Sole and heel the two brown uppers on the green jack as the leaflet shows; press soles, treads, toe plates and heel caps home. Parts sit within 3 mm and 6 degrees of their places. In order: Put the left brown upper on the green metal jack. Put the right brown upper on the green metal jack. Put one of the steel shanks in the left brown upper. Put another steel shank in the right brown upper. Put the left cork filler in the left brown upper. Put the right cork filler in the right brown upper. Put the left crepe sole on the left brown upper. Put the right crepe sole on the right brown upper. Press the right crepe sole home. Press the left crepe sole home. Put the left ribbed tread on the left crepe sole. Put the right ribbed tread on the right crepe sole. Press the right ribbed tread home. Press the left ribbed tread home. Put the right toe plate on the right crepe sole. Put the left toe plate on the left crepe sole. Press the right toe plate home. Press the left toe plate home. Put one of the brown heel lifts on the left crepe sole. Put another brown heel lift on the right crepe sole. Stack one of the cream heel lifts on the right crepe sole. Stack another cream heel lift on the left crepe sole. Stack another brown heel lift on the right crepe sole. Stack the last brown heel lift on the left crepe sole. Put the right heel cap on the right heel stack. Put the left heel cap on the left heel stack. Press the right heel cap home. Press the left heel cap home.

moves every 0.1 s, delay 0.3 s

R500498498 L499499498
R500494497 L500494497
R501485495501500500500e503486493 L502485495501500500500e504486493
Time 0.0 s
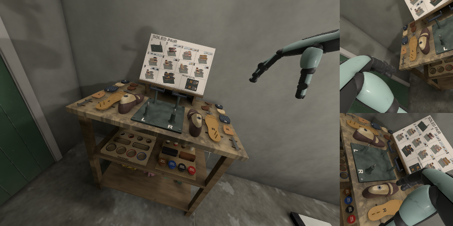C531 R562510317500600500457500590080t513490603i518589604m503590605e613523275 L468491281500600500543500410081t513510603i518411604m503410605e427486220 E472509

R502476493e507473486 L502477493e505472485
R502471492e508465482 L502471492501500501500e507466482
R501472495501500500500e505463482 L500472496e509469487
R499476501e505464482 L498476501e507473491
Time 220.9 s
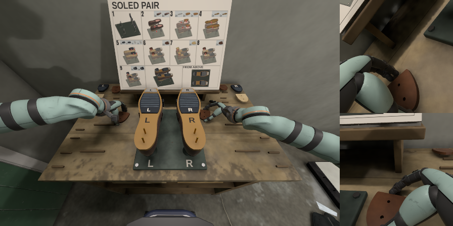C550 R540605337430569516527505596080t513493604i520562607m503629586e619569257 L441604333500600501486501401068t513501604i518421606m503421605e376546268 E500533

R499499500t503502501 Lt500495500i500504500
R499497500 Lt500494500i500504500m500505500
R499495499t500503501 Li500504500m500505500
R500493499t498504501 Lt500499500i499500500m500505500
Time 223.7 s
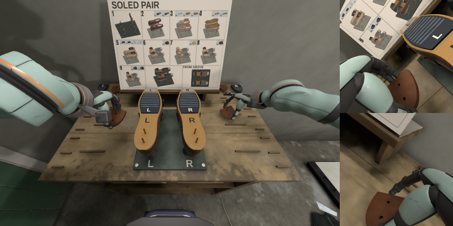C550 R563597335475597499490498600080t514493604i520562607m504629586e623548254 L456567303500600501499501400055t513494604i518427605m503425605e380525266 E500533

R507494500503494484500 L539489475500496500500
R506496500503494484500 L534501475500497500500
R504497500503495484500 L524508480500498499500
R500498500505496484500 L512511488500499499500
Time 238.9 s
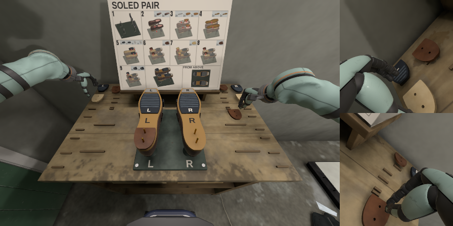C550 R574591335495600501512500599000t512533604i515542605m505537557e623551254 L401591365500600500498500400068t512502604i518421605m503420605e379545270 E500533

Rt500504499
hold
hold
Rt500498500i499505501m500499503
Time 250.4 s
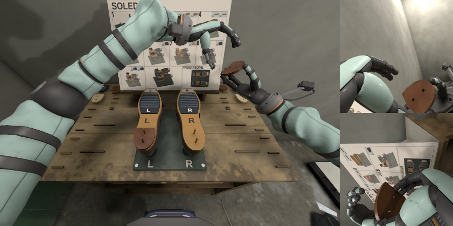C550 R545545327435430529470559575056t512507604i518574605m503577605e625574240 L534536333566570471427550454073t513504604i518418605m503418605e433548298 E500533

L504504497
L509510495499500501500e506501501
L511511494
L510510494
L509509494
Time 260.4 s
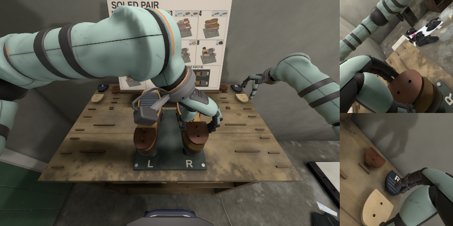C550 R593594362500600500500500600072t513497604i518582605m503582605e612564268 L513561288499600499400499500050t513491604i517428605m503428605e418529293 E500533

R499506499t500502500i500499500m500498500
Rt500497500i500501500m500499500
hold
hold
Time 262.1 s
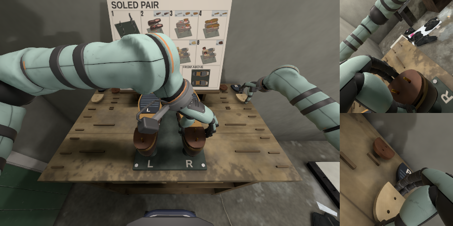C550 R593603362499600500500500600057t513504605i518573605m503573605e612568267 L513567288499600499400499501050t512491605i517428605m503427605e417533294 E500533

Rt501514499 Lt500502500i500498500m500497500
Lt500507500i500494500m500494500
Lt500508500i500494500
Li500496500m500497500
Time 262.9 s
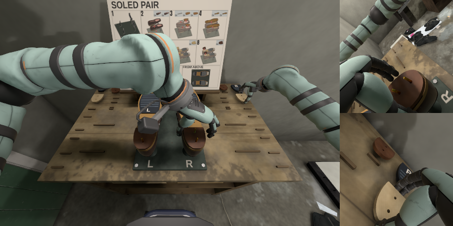C550 R593603362499600500500500600055t513505605i518573606m503573605e612568267 L512567288499600499400499501067t513500605i518421606m503420606e417533294 E500533

hold
L499497499
L499490499
R499497498 L498482499
R499491498 L495476503500497500500
R498484498 L488475509500494500500
R495478496 L475480517501490500500
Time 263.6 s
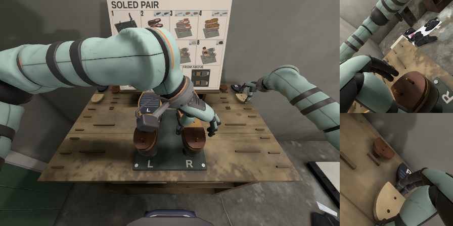C550 R593603362499600500500500600055t513505605i518573606m503573605e612568267 L512565288499600499400499501068t512501605i518421606m503420606e418532294 E500533

R492475492 L463487523501486500500
R483473484 L456493525500485500500
R475472476 L454497525500484500500
R471473471 L454500524500484500500
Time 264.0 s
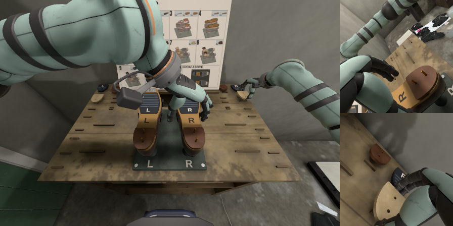C550 R592596361499600500500500600055t513505605i518573606m503573605e612565267 L505556294499600499401499489068t512501605i518421606m503420606e412527291 E500533

R469475469 L455502523501484501500
R467477469499499500500 L455504524501484501500
R467478469 L455507524500484500500
R467478468 L455509524500483500500
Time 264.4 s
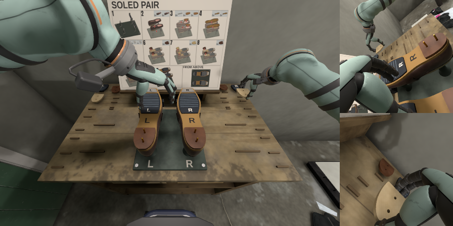C550 R581586351500600500500500600055t513505605i518573606m503573605e616560264 L485556306500600499406500465068t512501605i518421606m503420606e396527282 E500533

R467477468 L455510524501483501500
R467477468 L456511524501484501500
R467477468 L457512524501484501500
R467478468 L458513524500484501500
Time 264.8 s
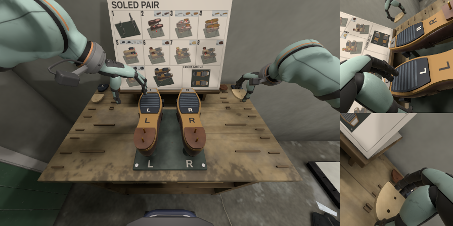C550 R567576338500600500500500600055t513505605i518573606m503573605e618553263 L466559317500600499418500443068t512501605i518421606m503420606e384529272 E500533

R467478468500499500500 L458514525500484500500
R467478468 L458515526501484500500
R467479467 L459515526501484501500
R466481467 L460515527501483501500
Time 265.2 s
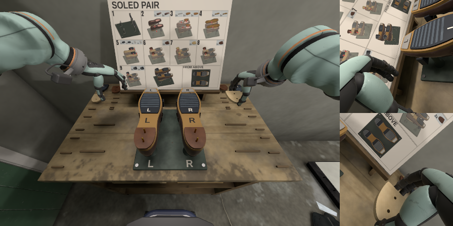C550 R553567324500600500499500600055t513505605i518573606m503573605e616546265 L447566329500600499434499425068t512501605i518421606m503420606e377532264 E500533

R466482467499499501500 L462516527501483500500
R465485466 L462517528501484500500
R464488466 L463517529501484501500
R464491465 L464517530501484501500
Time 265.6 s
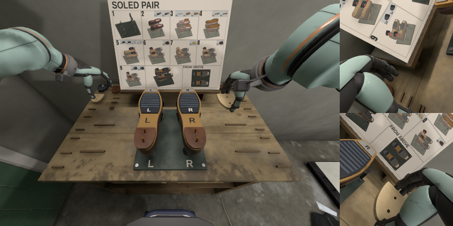C550 R538560311501600501499499600055t513505605i518573606m503573605e611535271 L429573341500600499455499411068t512501605i518421606m503420606e374534261 E500533

R465496465e465475516 L465518530501484500500e508508514
R469501468e466479514 L468518528501485500500
R476505473e470485511 L473517525501486501500
R485508481 L482516518501489501500
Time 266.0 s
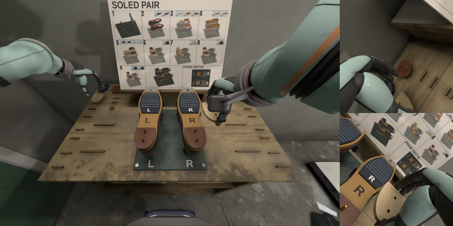C550 R523556296500600501498499600055t513505605i518573606m503573605e599522277 L412581354500600499478499403068t512501605i518421606m503420606e375538264 E500533

R494509490 L491512510501493501500
R499506495 L498506504
L502500501501499500500
R501498499500499500500 L502498499
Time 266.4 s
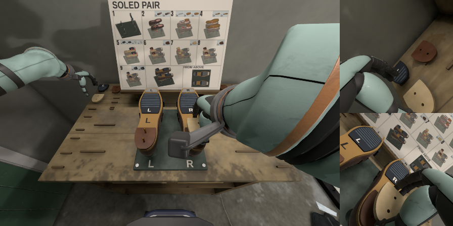C550 R514559286500600500498500600055t513505605i518573606m503573605e587514282 L401590364501600499496499400068t512501605i518421606m503420606e379542269 E500533

hold
hold
hold
hold
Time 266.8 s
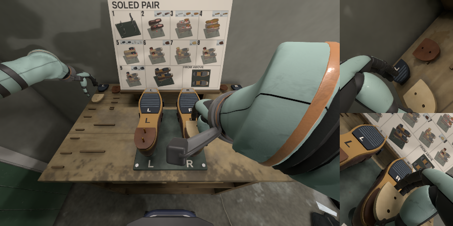C550 R513560286500600500497500600055t513505605i518573606m503573605e586515282 L401591364501600500498500400068t512501605i518421606m503420606e379543270 E500533

R502499499 L502497499
L503497499
R502499499
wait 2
R500501499 L502507497500499501500
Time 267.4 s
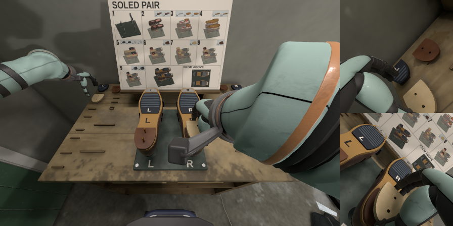C550 R514560286500600500497500600055t513505605i518573606m503573605e586515282 L401591365500600500498500400068t512501605i518421606m503420606e379543270 E500533

R500504499500499501500 L502516495
R500505499 L501519496500499500500
R500505499t499514499m501494499 L501518497500499500500
L501516498
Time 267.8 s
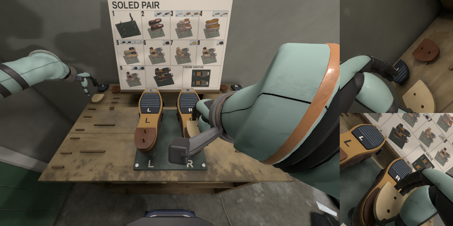C550 R514561286500600500497500600055t513505605i518573606m503573605e586515283 L401592364500600500499500400068t512501605i518421606m503420606e379543270 E500533

R501500498 L501513498
L501507498
L501501499
hold
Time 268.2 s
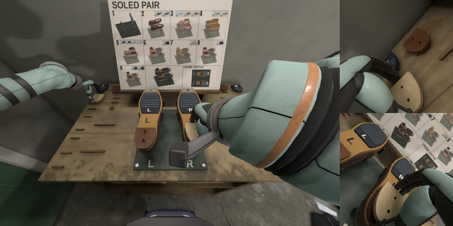C550 R513563286499600500496500600055t513505605i518572606m504573605e586517283 L402601363500600500500500400068t512501605i518421606m503420606e379546270 E500533

hold
R501505499t501515499 Lt500498500i500502500m500502500
R501510499 Lt500496500i500504500m500505500
R501507499 Li500504500
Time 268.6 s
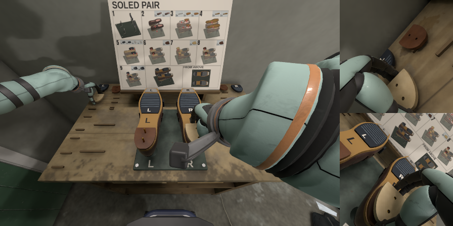C550 R514563286499600500496500600055t512505605i518572606m504573605e586517283 L402603363500600500500500400068t512501605i518421606m503420606e379547270 E500533

Lt500496500i500504500m500505500
Lt500496500i500504500m500505500
Lt500496500i500504500m500505500
Rt501511500i499494500m500496500 Lt500501500i500504500m500500499
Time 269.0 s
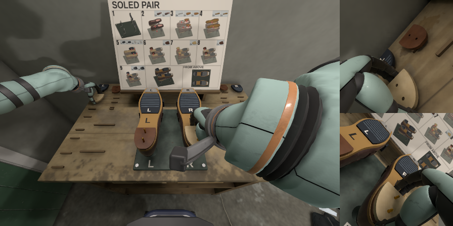C550 R514566286499600500496500600055t513505604i518572606m504573605e586519284 L402603363500600500500500400061t513498605i518424606m503425606e379547270 E500533

Rt500504500i500498500m500499500 Lt500497500i500501500m500501499
Rt500499500i500501500m500501500 Lt500491500i500504500m500502499
Rt500499500i500501500m500501500 Lt501484500i500507500m500505500
Rt500498500i500502500m500502500
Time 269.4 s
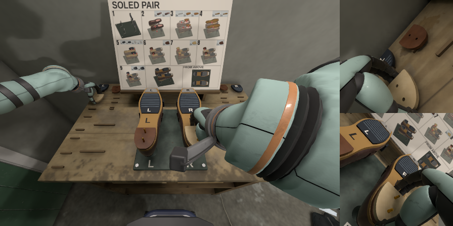C550 R514566286499600500496500600055t513505605i518573606m504573605e586519284 L402603363500600500500500400058t513498605i518427605m503427605e379547270 E500533

Rt500498500i500502500m500503500 Li500509500m500506500
Rt500494500i500506500m500506500
Rt500490500i500510500m500511500
Rt500488499i500511499m500513500 Lt500486499
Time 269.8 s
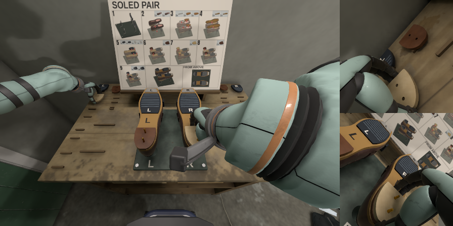C550 R514566286499600500496500600059t513503604i518575606m504575605e586519284 L402603363500600500500500400055t513495605i518427605m503427605e379547270 E500533

Ri500509499
hold
hold
hold
